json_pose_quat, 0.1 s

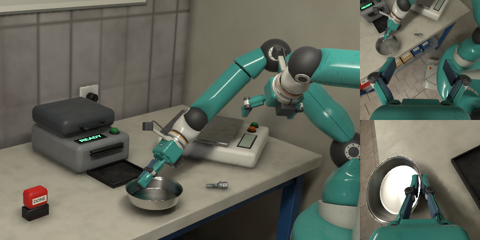R 626 -150 925, 58 54 -61, 43 -84 -33, 6. L 350 36 1200, 14 -72 -68, -99 -16 -4, 96. Camera 597 1328 1621, -4 -94 -33, -100 1 7
{"right": {"position": [0.626, -0.150, 0.925], "rotation": [0.243, -0.887, -0.143, -0.366], "gripper": 0.006}, "left": {"position": [0.350, 0.036, 1.200], "rotation": [0.245, 0.694, -0.598, 0.315], "gripper": 0.096}}

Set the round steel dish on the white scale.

{"right": {"position": [0.624, -0.152, 0.964], "rotation": [0.246, -0.886, -0.141, -0.366], "gripper": 0.000}, "left": {"position": [0.349, 0.036, 1.201], "rotation": [0.245, 0.694, -0.599, 0.316]}}
